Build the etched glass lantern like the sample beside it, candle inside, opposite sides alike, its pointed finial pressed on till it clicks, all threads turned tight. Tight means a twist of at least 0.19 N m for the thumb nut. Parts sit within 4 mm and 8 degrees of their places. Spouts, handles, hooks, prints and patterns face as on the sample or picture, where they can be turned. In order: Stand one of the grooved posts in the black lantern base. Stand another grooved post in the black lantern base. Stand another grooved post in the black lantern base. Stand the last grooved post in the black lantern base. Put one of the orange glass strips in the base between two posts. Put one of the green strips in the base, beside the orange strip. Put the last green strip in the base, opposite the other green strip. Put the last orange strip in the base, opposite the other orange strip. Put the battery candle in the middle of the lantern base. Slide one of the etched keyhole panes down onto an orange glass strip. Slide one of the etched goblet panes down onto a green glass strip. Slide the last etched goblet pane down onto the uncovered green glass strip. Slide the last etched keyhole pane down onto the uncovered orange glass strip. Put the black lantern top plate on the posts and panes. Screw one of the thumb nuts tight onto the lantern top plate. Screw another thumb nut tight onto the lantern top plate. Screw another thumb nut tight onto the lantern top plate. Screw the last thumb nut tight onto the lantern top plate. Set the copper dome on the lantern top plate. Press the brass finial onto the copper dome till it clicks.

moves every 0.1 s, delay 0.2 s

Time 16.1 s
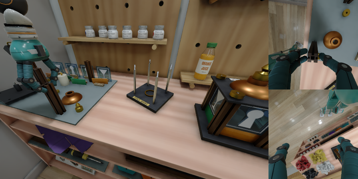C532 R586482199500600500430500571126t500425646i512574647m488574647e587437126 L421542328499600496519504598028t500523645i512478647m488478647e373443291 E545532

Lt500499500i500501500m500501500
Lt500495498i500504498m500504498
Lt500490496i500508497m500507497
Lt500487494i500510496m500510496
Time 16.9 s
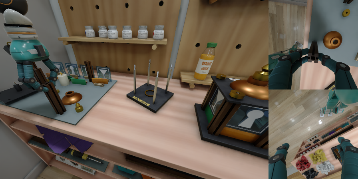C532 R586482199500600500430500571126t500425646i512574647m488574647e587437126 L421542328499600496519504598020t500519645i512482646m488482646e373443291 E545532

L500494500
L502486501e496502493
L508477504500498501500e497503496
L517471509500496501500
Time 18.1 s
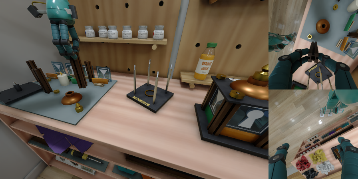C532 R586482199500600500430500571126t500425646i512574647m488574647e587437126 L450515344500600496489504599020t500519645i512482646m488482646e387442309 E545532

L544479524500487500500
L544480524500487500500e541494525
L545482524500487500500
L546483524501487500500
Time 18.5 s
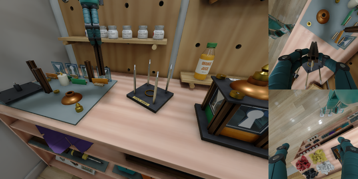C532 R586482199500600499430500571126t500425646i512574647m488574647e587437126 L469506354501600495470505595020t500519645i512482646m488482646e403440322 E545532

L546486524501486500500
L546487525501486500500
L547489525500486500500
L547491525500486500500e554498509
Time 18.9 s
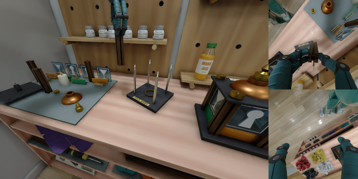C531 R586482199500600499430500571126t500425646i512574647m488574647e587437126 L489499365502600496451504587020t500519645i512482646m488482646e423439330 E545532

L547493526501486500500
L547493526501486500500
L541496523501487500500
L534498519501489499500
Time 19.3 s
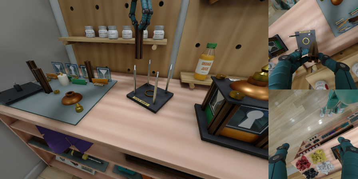C532 R586482199500600500430500571126t500425646i512574647m488574647e587437126 L509496375502600495434505575020t500519645i512482646m488482646e448440333 E545532

L521502512501493499500
L510507506501497500500
L502506503
hold
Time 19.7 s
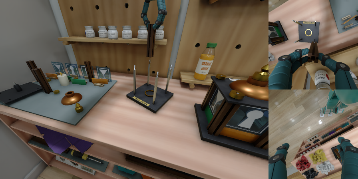C532 R586482199500600500430500571126t500425646i512574647m488574647e587437126 L519497381503600496426505567020t500519645i512482646m488482646e463443332 E545532

L500500500
hold
hold
hold
L500502499
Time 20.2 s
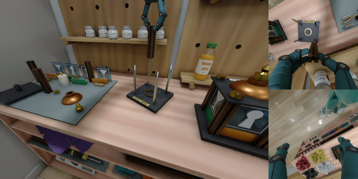C532 R586482199500600500430500571126t500425646i512574647m488574647e587437126 L519497381503600497426504567020t500519645i512482646m488482646e463444332 E545532

L500504498501501500500
L500506499
L500507500
L500509500
L500511500
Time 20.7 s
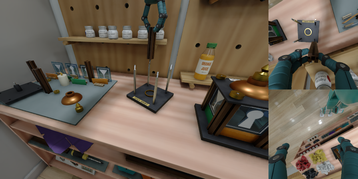C532 R586482199500600500430500571126t500425646i512574647m488574647e587437126 L519499380503600498427504568020t500519645i512482646m488482646e462444332 E545532

L499511500
L500511500
L500509500
L500509500
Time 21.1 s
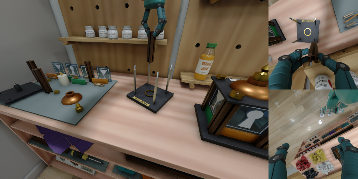C532 R586482199500600500430500571126t500425646i512574647m488574647e587437126 L519504380503600498427504568020t500519645i512482646m488482646e461446333 E545532

L500507500
L500506500
hold
hold
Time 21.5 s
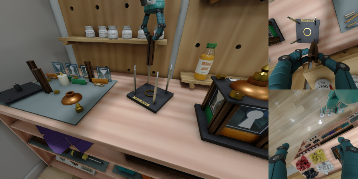C531 R586482199500600500430500571126t500425646i512574647m488574647e587437126 L519507380503600498427504568020t500519645i512482646m488482646e461447333 E545532

hold
L500506500
L500513500
L500523500
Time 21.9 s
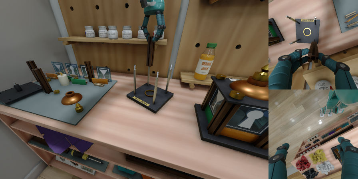C532 R586482199500600500430500571126t500425646i512574647m488574647e587437126 L519509381503600498427504568020t500519645i512482646m488482646e461448334 E545532

L500530500
L500534500
L500534500
L500534500
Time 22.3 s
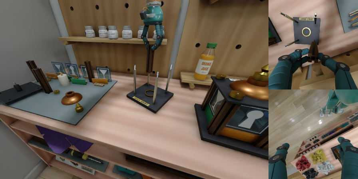C531 R586482199500600500430500571126t500425646i512574647m488574647e587437126 L519520381503600498427504568020t500519645i512482646m488482646e461453335 E545532

L500534499
L500529500
L500523500
L500515500t500487495m500508498
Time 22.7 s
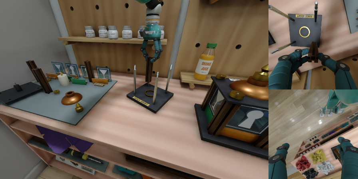C532 R586482199500600500430500571126t500425646i512574647m488574647e587437126 L519534381503600498427504568020t500519645i512482646m488482646e462460335 E545532

L500510500500501500500
L500504500
hold
L500500500
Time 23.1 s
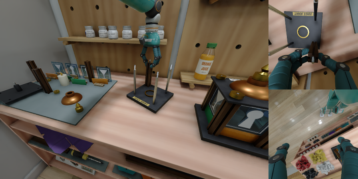C532 R586482199500600500430500571126t500425646i512574647m488574647e587437126 L519539381503600498427504569020t500519645i512481646m488482646e463463335 E545532

hold
Lt500491496i500508497m500507498
Lt500497499i500503499m500502499
Lt500501500i500499500m500499500
Lt500502500i500498500m500498500
Lt500503500i500497500m500497500
Lt500504500i500496500m500496500
Lt500506500i500494500m500494500
hold
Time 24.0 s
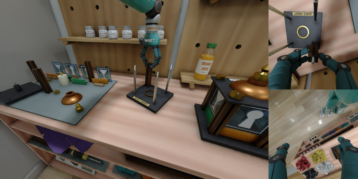C531 R586482199500600500430500571126t500425646i512574647m488574647e587437126 L519539381503600498427504569027t500523645i512478646m488478646e463463335 E545532

hold
hold
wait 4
L500493500
L499485500
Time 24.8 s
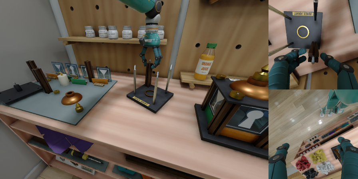C532 R586482199500600500430500571126t500425646i512574647m488574647e587437126 L519539381503600498427504569037t500528645i512473647m488474647e463463335 E545532

L493473499500499500500
L483466498500498500500
L468468498500496500500e463472503
L455477496499494500500e452475501
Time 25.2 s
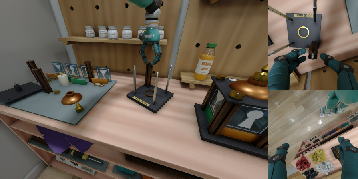C532 R586482199500600500430500571126t500425646i512574647m488574647e587437126 L518533380503600498427504568037t500528645i512473647m488474647e460459335 E545532

L447486496499493500500
L446489499499494500500
L445493501499494500500
L446495503500493500500
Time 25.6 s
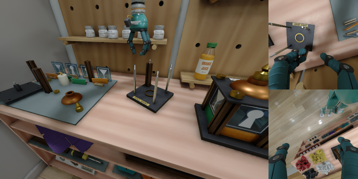C531 R586482199500600500430500571126t500425646i512574647m488574647e587437126 L498522379503600498421504562037t500528645i512473647m488474647e436448335 E545532

L445498507500493500500
L446501510499493500500
L447504512499493500500
L448506515500493501500
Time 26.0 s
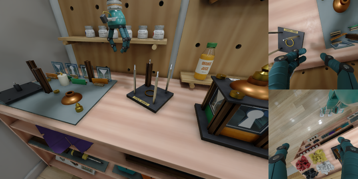C531 R586482199500600500430500571126t500425646i512574647m488574647e587437126 L474520381504600498416504554037t500528645i512473647m488474647e418446331 E545532

L449509518500493501500
L450512520500493500500
L451514522500494500500
L453516524500494500500
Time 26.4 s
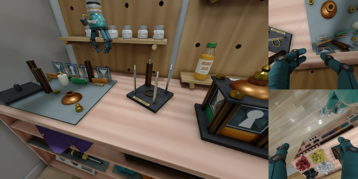C531 R586482199500600500430500571126t500425646i512574647m488574647e587437126 L452523388504600498410504544037t500528645i512473647m488474647e410448328 E545532

L458517524500494500500e507510505
L463516521501495500500
L475513515501497501500
L486511508500498501500
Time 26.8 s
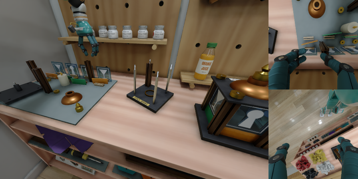C531 R586482199500600500430500571126t500425646i512574647m488574647e587437126 L433530397505600498407505536037t500528645i512473647m488474647e411452330 E545532

L495506503
L498502501
L500500500501500500500
hold
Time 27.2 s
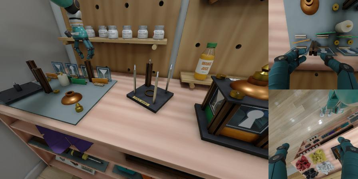C532 R586482199500600500430500571126t500425646i512574647m488574647e587437126 L427534400504600498406505534037t500528645i512473647m488474647e413455331 E545532

hold
L501504500
L501509499
L500514499500501500500
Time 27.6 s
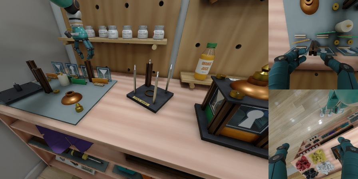C531 R586482199500600500430500571126t500425646i512574647m488574647e587437126 L427534401504600499406505534037t500528645i512473647m488474647e413455331 E545532

L500516499
L500514499
L500511500
L500506500
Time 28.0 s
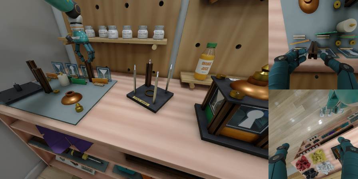C531 R586482199500600500430500571126t500425646i512574647m488574647e587437126 L427540400504600499406505535037t500528645i512473647m488474647e413457331 E545532

hold
hold
Lt500497500i500504500m500504500
Lt500496500i500505500m500505500
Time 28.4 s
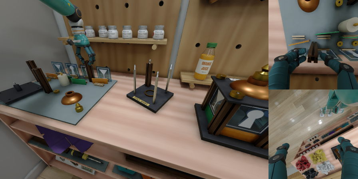C532 R586482199500600500430500571126t500425646i512574647m488574647e587437126 L428542400504600499406505535037t500528645i512473647m488474647e414458332 E545532

Lt500496500i500505500m500505500
Lt500496500i500505500m500505500
Lt500496500i500505500m500505500
Lt500496500i500505500m500505500
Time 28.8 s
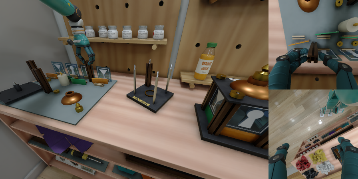C532 R586482199500600500430500571126t500425646i512574647m488574647e587437126 L427542400504600499406505535027t500523645i512479647m488479646e414458332 E545532

Lt500496500i500505500m500505500
Lt500498499i500502499m500501499
Lt500493498i500505498m500504498
Lt500488496i500508497m500508497
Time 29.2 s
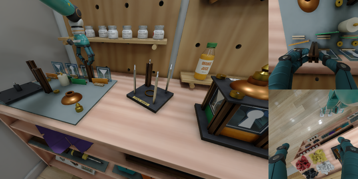C531 R586482199500600500430500571126t500425646i512574647m488574647e587437126 L427542400504600499406505535022t500521646i512482647m488482647e414458332 E545532

Lt500487495i500509497m500509497
Li500510496m500510497
hold
Li500511497
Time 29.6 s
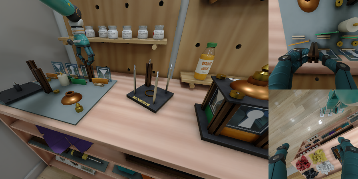C532 R586482199500600500430500571126t500425646i512574647m488574647e587437126 L427542400504600499406505535020t500519645i512482646m488482646e414458332 E545532

Lt500488496
L500499500
L500494500
L501486500
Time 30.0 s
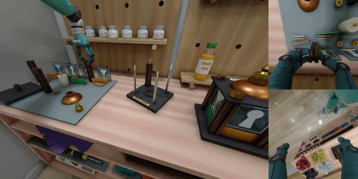C532 R586482199500600500430500571126t500425646i512574647m488574647e587437126 L427542400504600499406505535020t500520645i512482647m488483646e414458332 E545532

L507475498
L514466496500501500500
L527467491500503500500
L538472487500504500500
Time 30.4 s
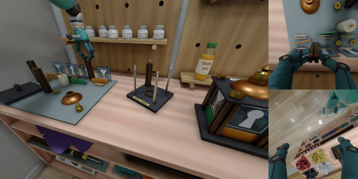C532 R586482199500600500430500571126t500425646i512574647m488574647e587437126 L430532399504600499406504535020t500520645i512482647m488483646e412453330 E545532

L545476485500505500500
L546478484499505500500
L547480483499504500500
L547481484500504499500
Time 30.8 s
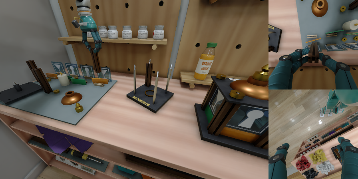C531 R586482199500600499430500571126t500425646i512574647m488574647e587437126 L448521393504600499409504541020t500520645i512482647m488483646e412448329 E545532

L547482484500505500500e516491504
L547482484499505500500e520492505
L548482483499505500500e521492504
L547483484500505499500
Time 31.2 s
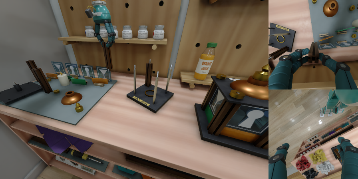C531 R586482199500600499430500571126t500425646i512574647m488574647e587437126 L468513386504600498412504547020t500520645i512482647m488483646e419444331 E545532

L547485483500505500500
L548485484500504500500
L548485484500504500500
L548486483500505500500
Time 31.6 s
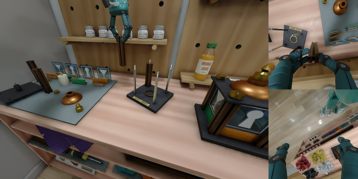C531 R586482199500600499430500571126t500425646i512574647m488574647e587437126 L489506379504600498416504553020t500520645i512482647m488483646e429442333 E545532

L548487483500505499500
L549487483500505499500
L549488484500505500500
L549489483500505500500e543495496
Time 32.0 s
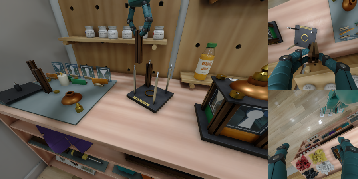C532 R586482199500600499430500571126t500425646i512574647m488574647e587437126 L509500372504600498420505559020t500520645i512482647m488483646e444440334 E545532

L549490483500505500500
L548490483500505500500
L542492485500504500500
L535494488500503499500
